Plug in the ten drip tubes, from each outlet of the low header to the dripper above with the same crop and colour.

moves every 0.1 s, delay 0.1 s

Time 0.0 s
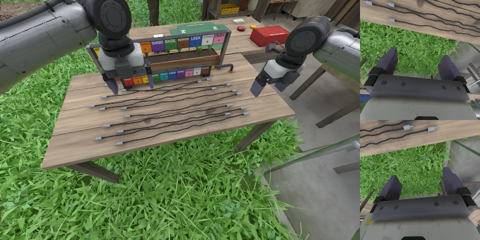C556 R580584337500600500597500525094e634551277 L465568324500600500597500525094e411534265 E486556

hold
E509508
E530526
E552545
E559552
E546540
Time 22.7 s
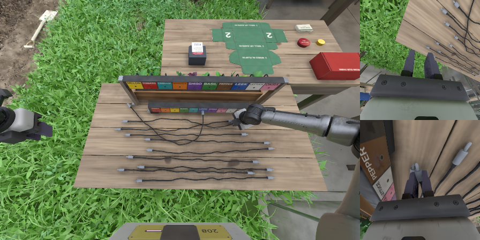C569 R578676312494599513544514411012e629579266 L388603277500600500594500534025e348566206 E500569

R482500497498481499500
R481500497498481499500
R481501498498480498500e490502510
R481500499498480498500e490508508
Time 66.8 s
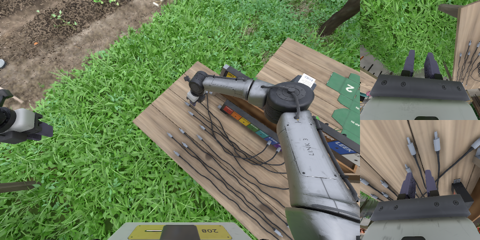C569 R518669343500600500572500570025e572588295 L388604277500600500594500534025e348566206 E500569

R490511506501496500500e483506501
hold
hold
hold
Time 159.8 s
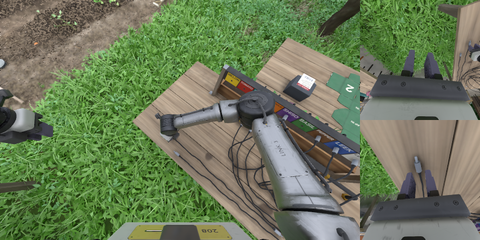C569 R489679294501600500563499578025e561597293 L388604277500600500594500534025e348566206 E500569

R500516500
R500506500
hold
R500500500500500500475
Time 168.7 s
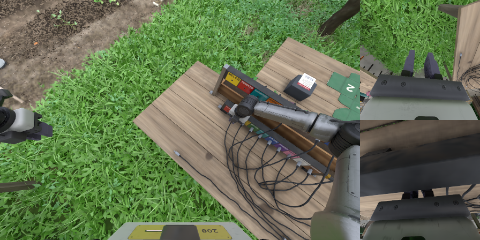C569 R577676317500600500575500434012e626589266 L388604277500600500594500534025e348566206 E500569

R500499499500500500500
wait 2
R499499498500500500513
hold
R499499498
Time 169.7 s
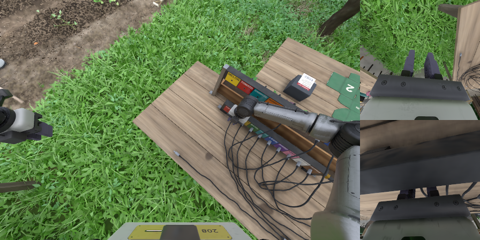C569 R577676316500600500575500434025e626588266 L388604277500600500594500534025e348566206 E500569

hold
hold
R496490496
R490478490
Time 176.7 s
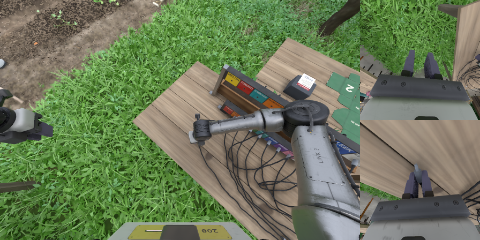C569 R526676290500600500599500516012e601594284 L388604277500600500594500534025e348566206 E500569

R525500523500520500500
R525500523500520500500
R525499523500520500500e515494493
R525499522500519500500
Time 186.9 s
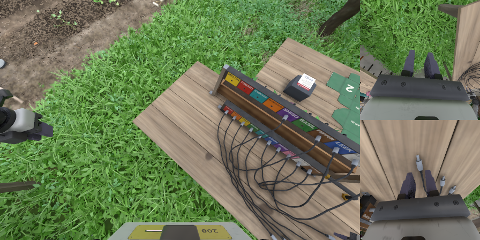C569 R668673179500600500455500411025e633560147 L388604277500600500594500534025e348566206 E500569

R499521501
R499527501
R499525500499500500500
R500516500
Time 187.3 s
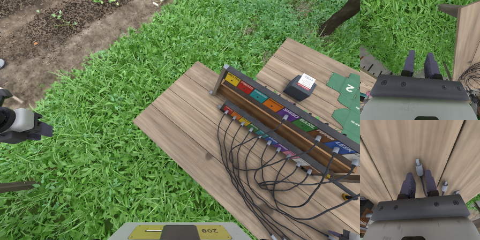C569 R668681179500600500455500411025e636567150 L388604277500600500594500534025e348566206 E500569

hold
hold
R500499499500500500475
R500500500
hold
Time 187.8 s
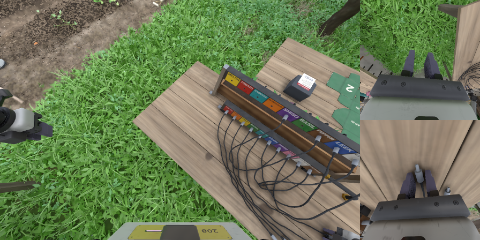C569 R668684179500600500455500411025e636568151 L388604277500600500594500534025e348566206 E500569

hold
hold
hold
hold
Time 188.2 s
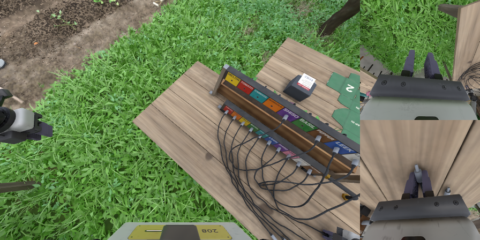C569 R668684179500600500455500411012e636568151 L388604277500600500594500534025e348566206 E500569

hold
R500488500
R501474500500499500500
R503459502500496500500e491471489
R505450505500493500500e487468486
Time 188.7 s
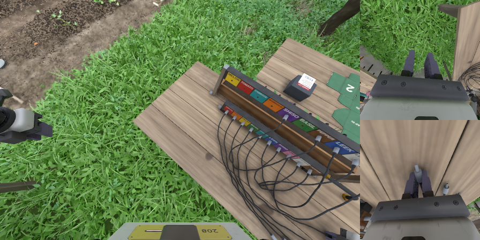C569 R668677179500600500456500410012e634561149 L388604277500600500594500534025e348566206 E500569

R506444507500491500500
R506442508500490500500
R507442508500490500500
R506442509500490500500
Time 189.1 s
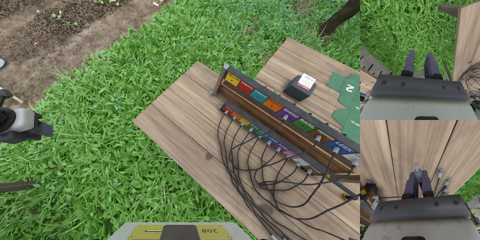C569 R670654182500600499468500405012e628546145 L388604277500600500594500534025e348566206 E500569

R503443513500489501500
R498446518500488501500e486476495
R489454527501487500500
R479463534501486500500
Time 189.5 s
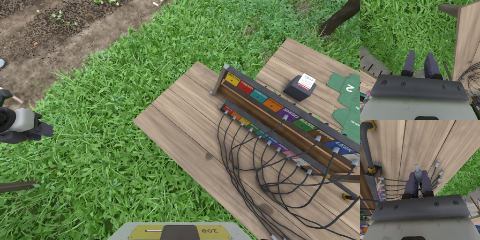C569 R671631188500600499483499401012e623535143 L388604277500600500594500534025e348566206 E500569

R470476541500487500500
R466486544500488501500
R463494546500489501500
R462498545500489501500e515499518
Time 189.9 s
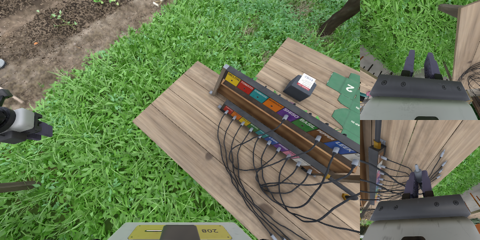C569 R659622205500600500501500400012e625529148 L388604277500600500594500534025e348566206 E500569

R461500545500490500500e518504520
R461500545501490500500
R462500544501490500500
R462500545500490501500
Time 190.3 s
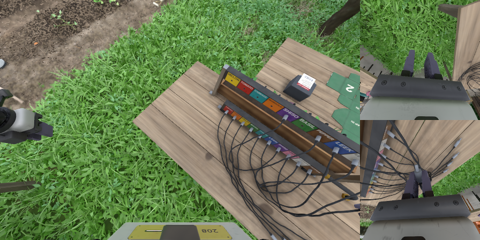C569 R643622224501600500516500401012e633531158 L388604277500600500594500534025e348566206 E500569

R462499545500490501500
R462499545500490501500e527522536
R462500544500490500500
R461500544500489500500
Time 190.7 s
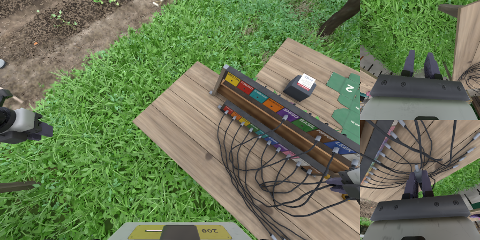C569 R627622242500600499530499405012e644539174 L388604277500600500594500534025e348566206 E500569

R461500545500489500500
R462499545501490500500
R462499545501490501500
R462499544500490501500
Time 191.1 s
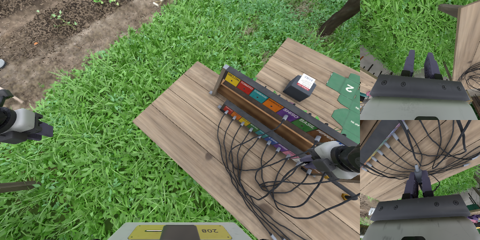C569 R611621260501600500544500410012e652554196 L388604277500600500594500534025e348566206 E500569

R462500544500490500500
R462500545500490500500
R462500545500490500500
R463501546500490500500
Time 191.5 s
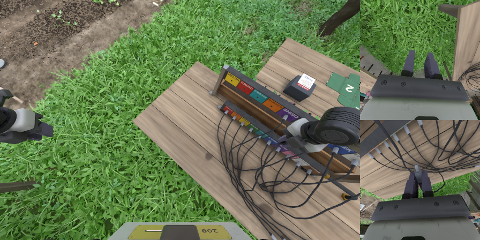C569 R595621279500600499556500417012e651574223 L388604277500600500594500534025e348566206 E500569

R464503547501489500500e478532561
R467506548501489500500
R476511549500490500500
R484517549500491500500
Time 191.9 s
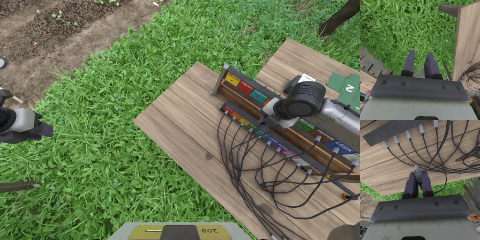C569 R581623298500600500568500427012e640586247 L388604277500600500594500534025e348566206 E500569

R497520545501493500500
R507520538501495500500
R515516529
R516512520500499500500
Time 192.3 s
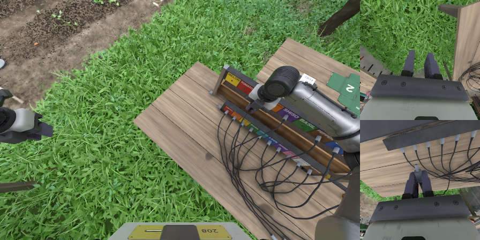C569 R580630316500600500575500434012e634591255 L388604277500600500594500534025e348566206 E500569

R511507511
hold
R501501500
hold
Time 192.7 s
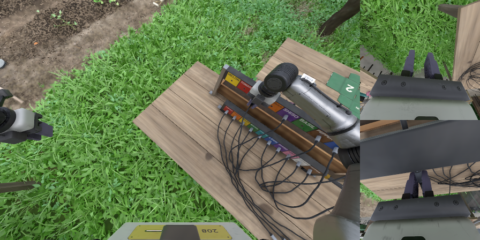C569 R584633320500600500575500434012e634591256 L388604277500600500594500534025e348566206 E500569

hold
hold
R503499502
R506498505
R509498509
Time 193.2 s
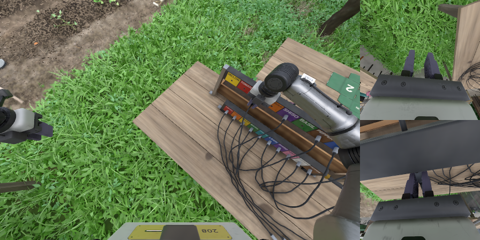C569 R585632321500600499575500434012e634591256 L388604277500600500594500534025e348566206 E500569

R510499512
R511498513501500500500
R514496515
R514495515
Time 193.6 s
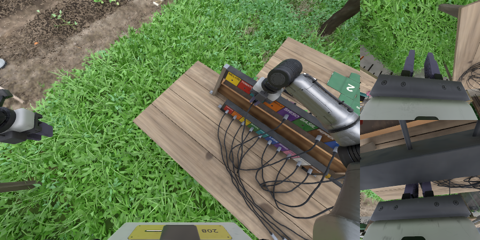C569 R588632324499600498575500434012e633590257 L388604277500600500594500534025e348566207 E500569

R515495516503501498500
R515495517
R514495515
R506497506
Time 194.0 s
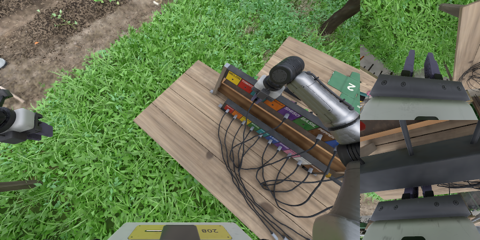C569 R589632325498600498575500434012e633590258 L387604277500600499594500534025e348566207 E500569

R500499499503501498500
R498499497
hold
hold
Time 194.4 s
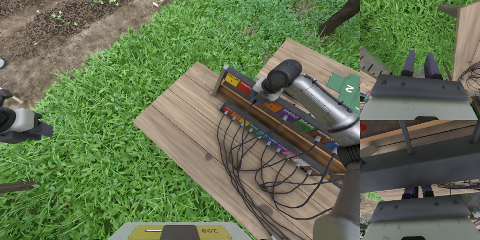C569 R588633324500600500575500434012e633591256 L388604277500600500594500534025e348566206 E500569

R499499497500500500513
hold
hold
hold
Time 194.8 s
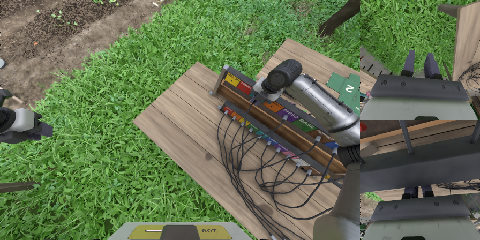C569 R588633324500600500575500434021e633591256 L388604277500600500594500534025e348566206 E500569

hold
hold
hold
R500500500
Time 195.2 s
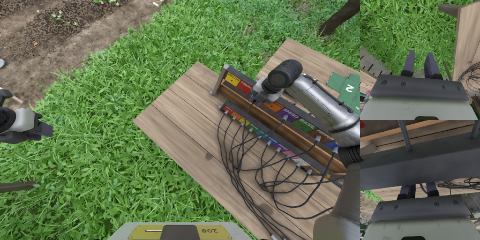C569 R588632324500600500575500434025e633591256 L388604277500600500594500534025e348566206 E500569

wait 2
E491500
E468500
E435500
E405500
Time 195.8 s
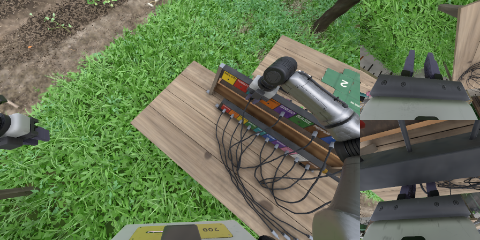C569 R578632332500600500581500442025e630591269 L384604266500600500590500543025e351566191 E494569

E389500
E393500
E418500
hold
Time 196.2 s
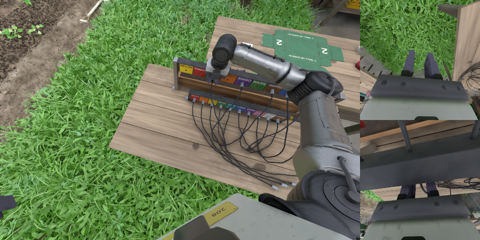C569 R530632356500600500598500481025e604591321 L382604214500600500564500577025e383566133 E469569

hold
hold
hold
hold
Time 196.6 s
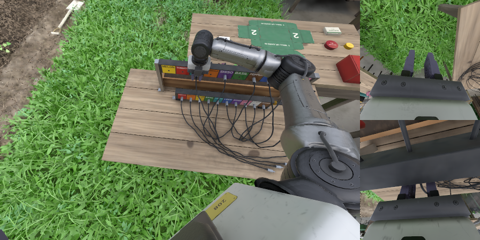C569 R521632358500600500599500489025e597591329 L384604205500600500558500582025e392566124 E465569

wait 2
R500493496
R499486492
R498479484
R497476477e502489502
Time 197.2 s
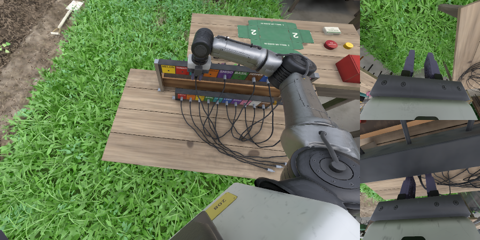C569 R520627355500600500599500489025e598589329 L384604205500600500558500582025e392566124 E465569

R497480477
R498487482
R499494490
hold
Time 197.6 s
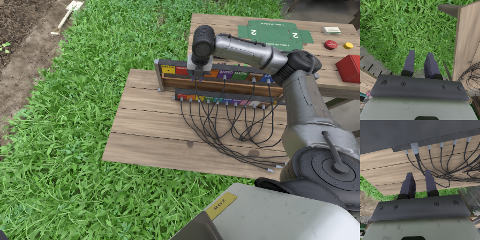C569 R520621347500600500599500489025e599587329 L384604205500600500558500582025e392566124 E465569

hold
R500500500
hold
B499500495
B499500487
B500500477
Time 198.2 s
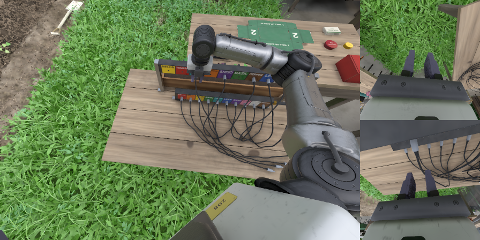C569 R519621347500600500599500489025e599587329 L384604205500600500558500582025e391566125 E465569

B500500468
B500500458
B500500449
B500500442
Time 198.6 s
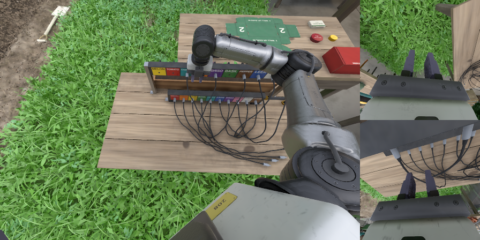C569 R520621347500600500599500489025e601587328 L384604205500600500558500582025e390566127 E465569

B500500435
B500500429
B500500423
B500500420
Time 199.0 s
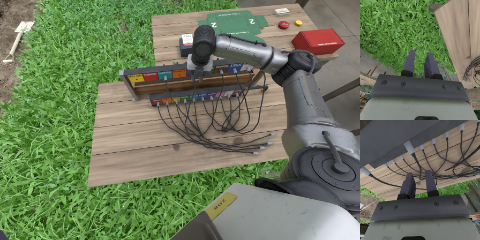C569 R520621347500600500599500489025e602587327 L384604205500600500558500582025e389566128 E465569

B500500417
B500500415
B500500413
B500500414
